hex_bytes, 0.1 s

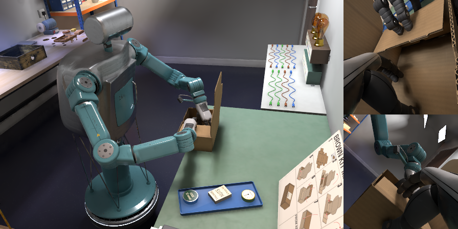R 30 747 1036, 15 83 53, 21 -55 81, 61, tips 15 7 125, 21 82 125, 4 84 125. L 96 805 1135, 1 100 0, -43 1 90, 67, tips 15 -6 124, 21 -87 125, 4 -88 125. Base. Camera 1582, -4 52 85, 100 8 0

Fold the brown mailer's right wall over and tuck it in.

7F27E28348BF80180264B8017E680080381A7FE7F382C80080080080080080080058880080080080080080080180D80A800800800
